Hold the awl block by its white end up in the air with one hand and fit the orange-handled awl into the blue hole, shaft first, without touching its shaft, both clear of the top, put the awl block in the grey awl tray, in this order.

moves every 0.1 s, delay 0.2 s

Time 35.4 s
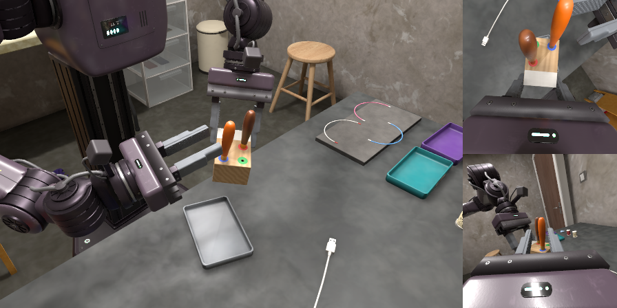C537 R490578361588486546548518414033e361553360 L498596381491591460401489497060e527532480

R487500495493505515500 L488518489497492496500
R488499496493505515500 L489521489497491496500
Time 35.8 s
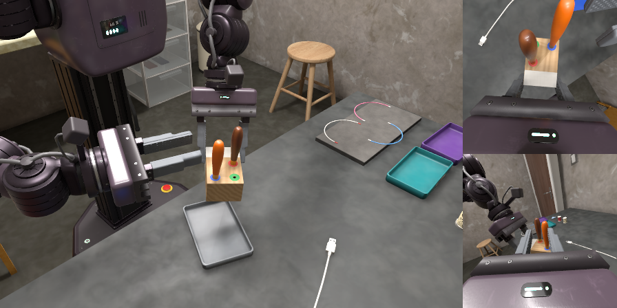C537 R484578359591508540538518409033e350548365 L493603376501590456401494486060e523536472

R491495499493505515500 L494522494496492496500
R493495500494505513500 L495519497497493497500
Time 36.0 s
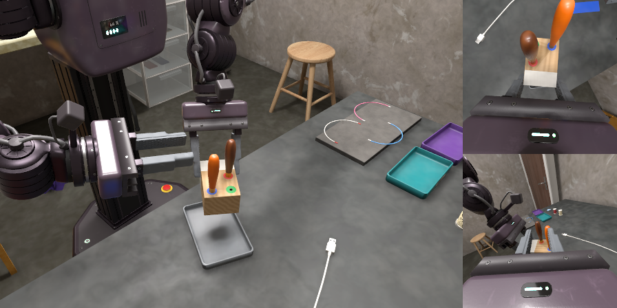C537 R482578358591521535532517407033e347547366 L491608373506589455402496479060e521538469

R494495501495504511500 L496516498497494498500
R496494502496503509500 L498513499498495498500
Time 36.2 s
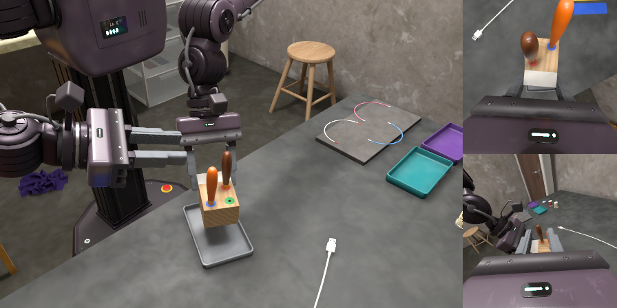C537 R480577357590532530527515405033e345546367 L490613372511588453404498474060e520541467

R497495502497502507500 L499509500
R498497502498501505500 L500505501499499500500
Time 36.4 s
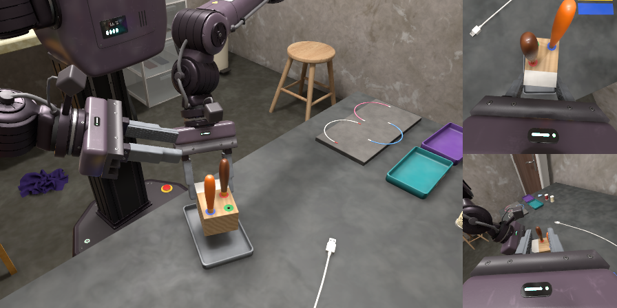C537 R479576357588540526523514404033e345546367 L489617371515587452405499469060e518543465

R499497501498501503500 L500502502
hold
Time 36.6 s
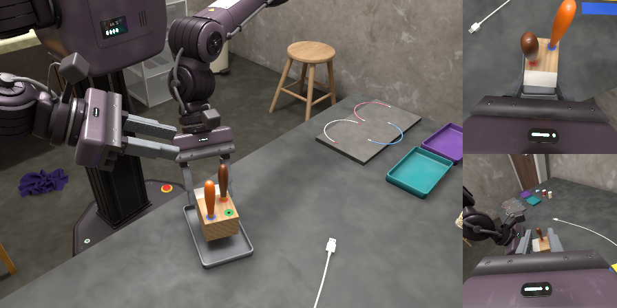C537 R478575357586544524521513403033e346545367 L489619371516586452405500468060e518544465

hold
hold
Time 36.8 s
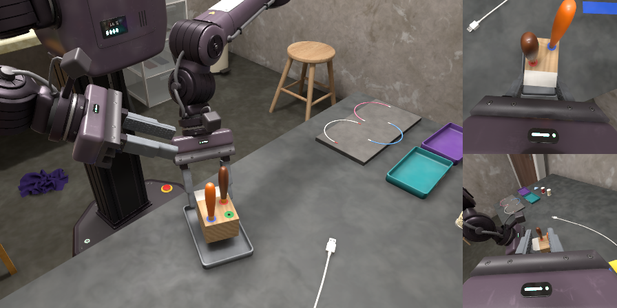C537 R478575357586546523520512403033e346545367 L489620371516586452405499468060e518544465

L500502501500500499500
L500506501
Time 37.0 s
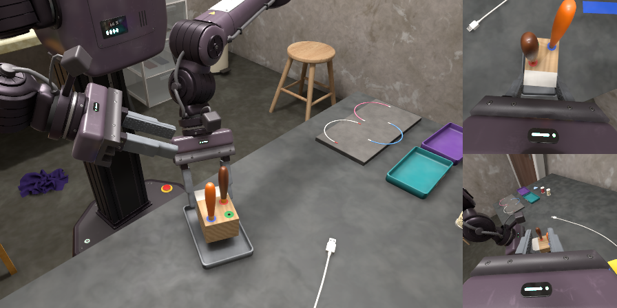C537 R478575357586546523520512403033e346545367 L489620371516586452405499468060e518544465

L500509501
L500509501
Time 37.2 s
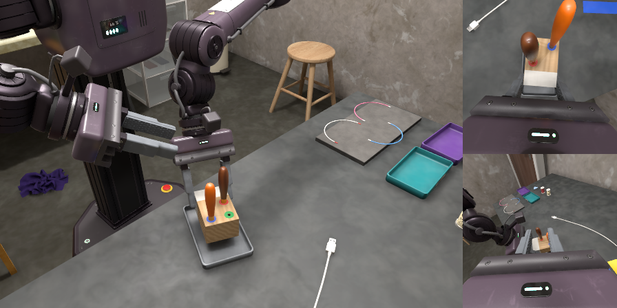C537 R478575357586546523520512403033e346545367 L489621371516586452405500468060e518544465

L499508501
L499506502
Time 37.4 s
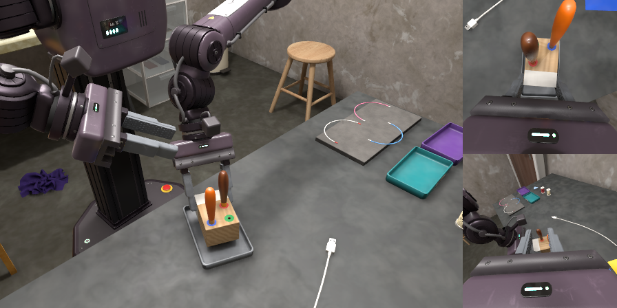C537 R478575357586546523520512403033e346545367 L489623371517586452405500468060e518546465

L500504502
L501503501500499500518
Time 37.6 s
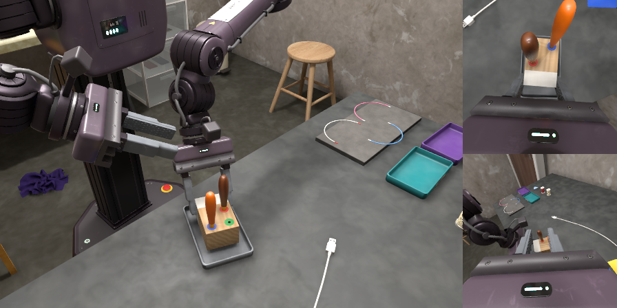C537 R478575357586546523520512403033e346545367 L489625371516586452405500468060e518547464

hold
hold
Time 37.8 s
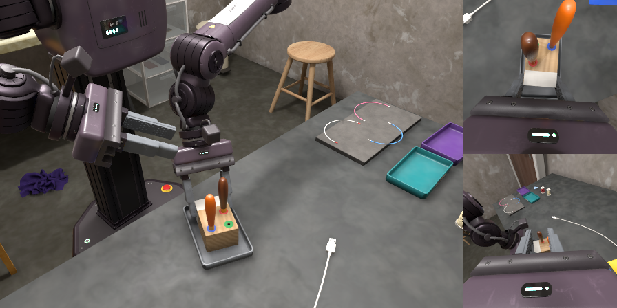C537 R478575357586546523520512403033e346545367 L489626371517586452405500468060e518547464

hold
hold
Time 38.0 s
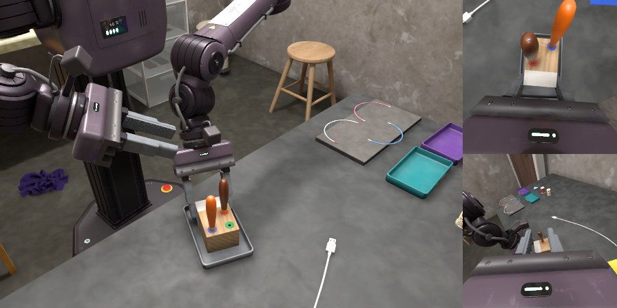C537 R478575357586546523520512403033e346545367 L489626371517587453406500467060e517547464

hold
hold
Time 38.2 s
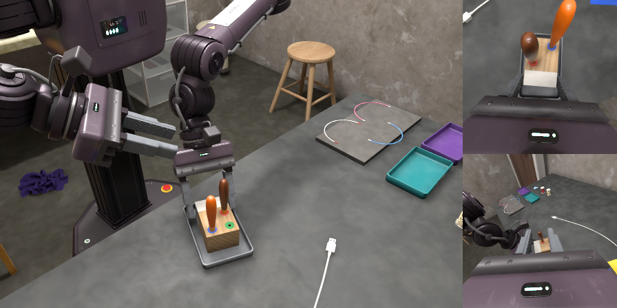C537 R478575357586546523520512403033e346545367 L489627371517587453406500467078e517547464

hold
L499494505
L497487509500501500500
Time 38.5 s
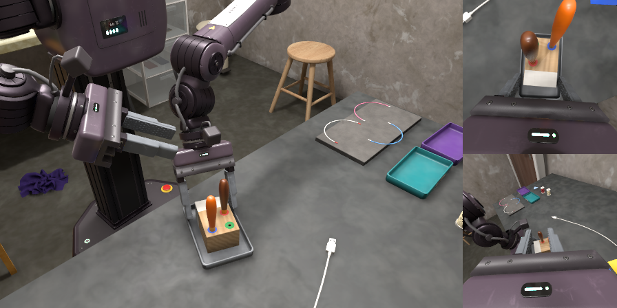C537 R478575357586546523520512403033e346545367 L489627371517586453406500467078e517547464

L496477514
L494468518
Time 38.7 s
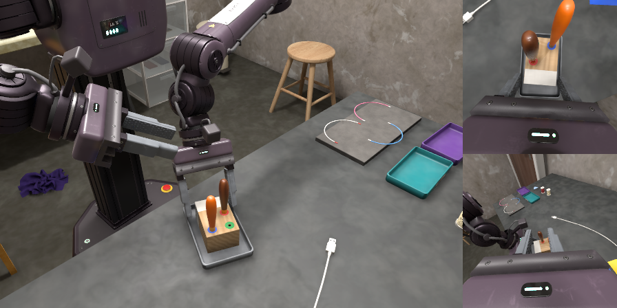C537 R478575357586546523520512403033e346545367 L489624373517587453405500467078e518546465

L493463521
L493462522e505477510
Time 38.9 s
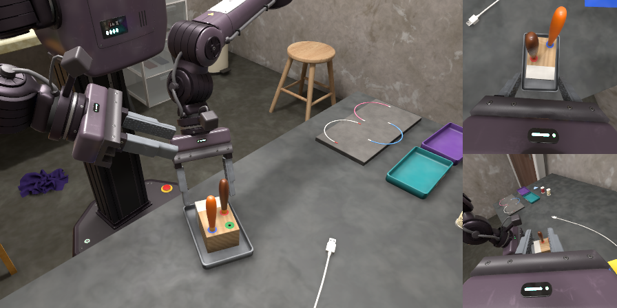C537 R478575357586546523520512403033e346545367 L488617376516586452405500468078e520542467

L494466520500500500500e503476509
L495472517e500475507
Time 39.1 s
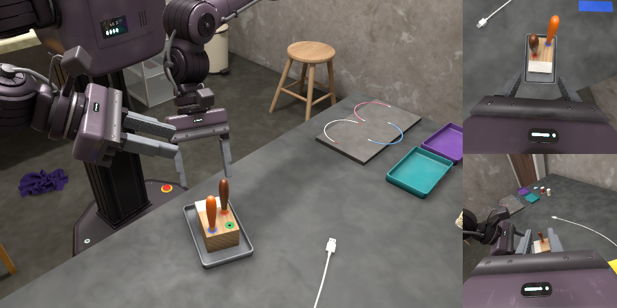C537 R478575357586546523520512403033e346545367 L486609381516586452405500468078e521537470

L496480512e498480504
L498488507e498488502
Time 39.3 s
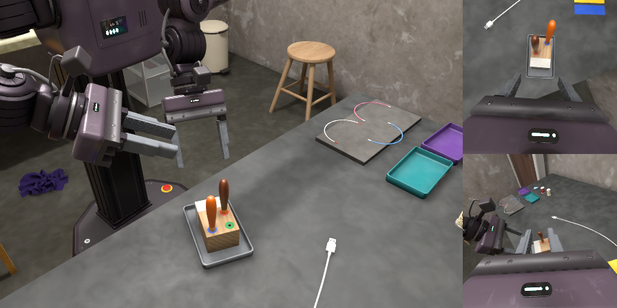C537 R478575357586546523520512403033e346545367 L485603384516586452405500468078e522532472

L499494504e499497500
hold
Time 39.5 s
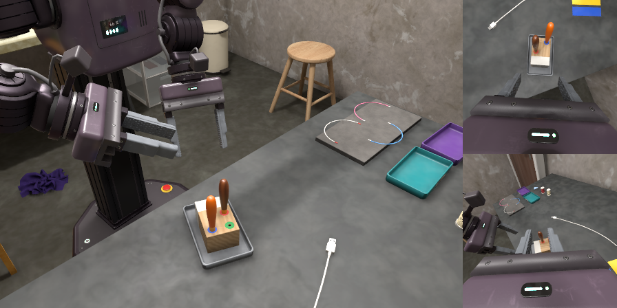C537 R478575357586546523520512403033e346545367 L484600386516586452405500468078e522529473

hold
hold
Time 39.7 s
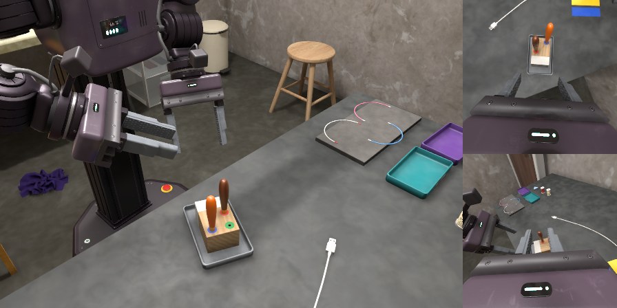C537 R478575357586546523520512403033e346545367 L484599386516586452405500468078e522529473

hold
hold
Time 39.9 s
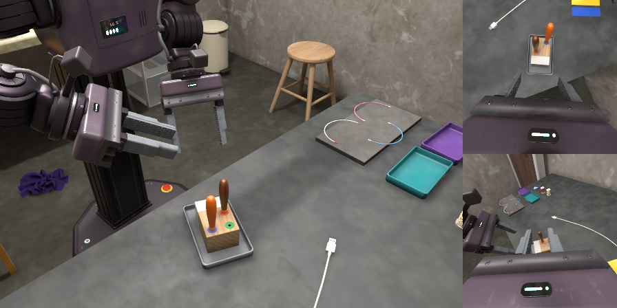C537 R478575357586546523520512403033e346545367 L484600386516586452405500468078e522529473

hold
hold
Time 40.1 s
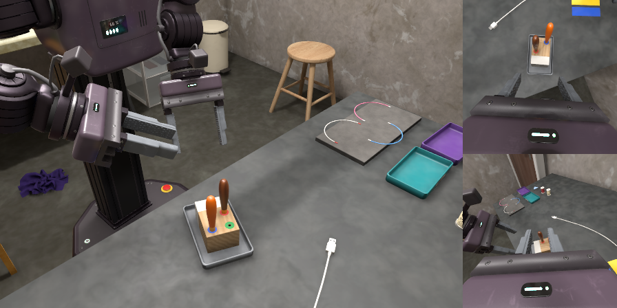C537 R478575357586546523520512403033e346545367 L484600386516586452405500468078e522529473

hold
hold
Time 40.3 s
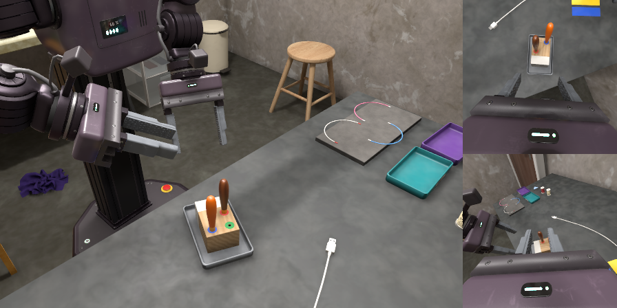C537 R478575357586546523520512403033e346545367 L484600386516586452405500468078e522529473

hold
hold
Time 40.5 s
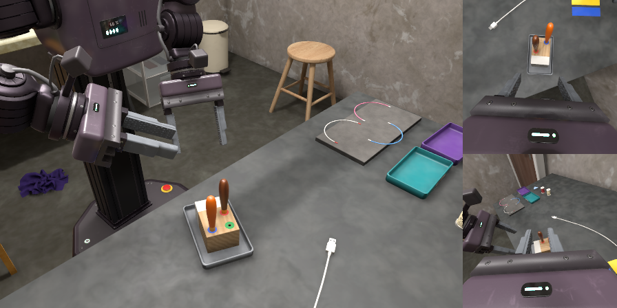C537 R478575357586546523520512403033e346545367 L484600386516586452405500468078e522529473

done
